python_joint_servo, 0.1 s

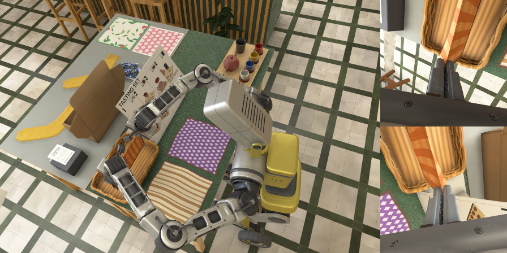R joints 124 0 -104 67 100 -84 -16, 537 31 207, 45 -8 -89, 88 -15 46, 2. L joints 124 43 -107 83 100 -76 -61, 572 233 207, 45 -8 -89, -88 15 -46, 3. Torso joints 236. Base. Camera 75 499 1186, 21 -48 -85, -96 -26 -10
right.servo_j([2.158, 0.002, -1.809, 1.170, 1.742, -1.470, -0.277])
right.gripper.move(0.002)
left.servo_j([2.164, 0.745, -1.864, 1.443, 1.753, -1.326, -1.066])
left.gripper.move(0.003)
torso.move(0.236)
base.move(0.000, 0.000, 0.000)

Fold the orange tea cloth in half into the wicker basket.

right.servo_j([2.138, -0.016, -1.839, 1.118, 1.672, -1.422, -0.304])
right.gripper.move(0.000)
left.servo_j([2.123, 0.710, -1.853, 1.380, 1.707, -1.252, -1.082])
left.gripper.move(0.002)
